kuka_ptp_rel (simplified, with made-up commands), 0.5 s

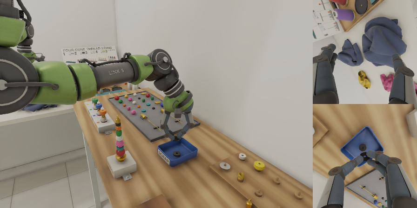R joints 23 -18 109 -29 -63 -129, 352 -387 79, 0 1 -100, -39 92 1, 8, tips 0 -12 144, 12 13 146, -12 12 146. L joints 28 8 94 -6 -108 -8, 520 466 149, 49 27 -83, -80 -25 -55, 126, tips 0 75 145, 12 -74 147, -12 -74 147. Torso joints 812. Base. Camera -157 -542 419, 84 37 -40, 41 -91 1

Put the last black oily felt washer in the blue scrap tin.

R: PTP_REL {A1 0.31, A2 0.25, A3 -1.26, A4 -0.42, A5 0.79, A6 0.73}
R: GRIP(0.0)
